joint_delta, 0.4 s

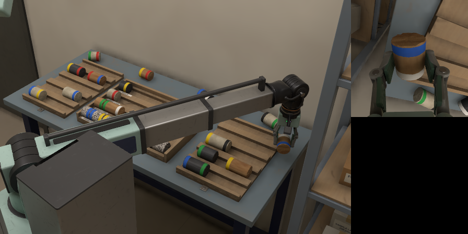R joints 116 92 197 197 0 -92 126, -324 -769 59, 0 0 -100, 88 47 0, 46. Torso joints 643. Base. Camera -827 426 1082, 52 -61 -60, -76 -65 1

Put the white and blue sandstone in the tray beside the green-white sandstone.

R442527463463498472435488 B500500500
